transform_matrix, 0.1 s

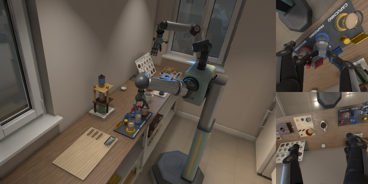R 525 -195 561, 0 0 -100, 0 100 0, 126, tips 0 -75 145, 23 74 147, 0 74 147, -23 74 147. L 440 229 179, -1 0 -100, 64 77 0, 16, tips 0 19 144, 23 -78 145, 0 -15 146, -23 -78 145. Base. Camera -190 1505 1198, 39 -76 -52, -86 -50 9
right matrix: -1.000 0.000 -0.003 0.525 0.000 1.000 -0.001 -0.195 0.003 -0.001 -1.000 0.561; gripper: 0.126; thumb: 0.000 -0.075 0.145; index: 0.023 0.074 0.147; middle: 0.000 0.074 0.147; ring: -0.023 0.074 0.147
left matrix: -0.768 0.641 -0.006 0.440 0.641 0.768 -0.001 0.229 0.004 -0.004 -1.000 0.179; gripper: 0.016; thumb: 0.000 0.019 0.144; index: 0.023 -0.078 0.145; middle: 0.000 -0.015 0.146; ring: -0.023 -0.078 0.145
base: 0.000 0.000 0.000

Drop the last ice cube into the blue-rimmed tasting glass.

right matrix: -1.000 0.000 -0.002 0.525 0.000 1.000 -0.002 -0.194 0.002 -0.002 -1.000 0.562
left matrix: -0.766 0.643 -0.009 0.440 0.643 0.766 0.000 0.228 0.007 -0.006 -1.000 0.175; gripper: 0.001; thumb: 0.000 0.012 0.142; middle: 0.000 -0.004 0.142; ring: -0.023 -0.077 0.145
